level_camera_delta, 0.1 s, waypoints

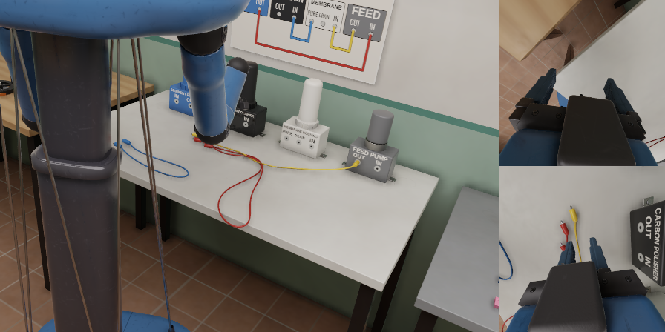R -50 703 1630, -28 94 20, 52 -3 86, 31. L -565 708 1617, 8 99 12, 98 -10 19, 94. Base. Camera 1593, 5 48 88, 99 -10 0

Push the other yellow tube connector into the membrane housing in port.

R461528516499483505500 B500500500
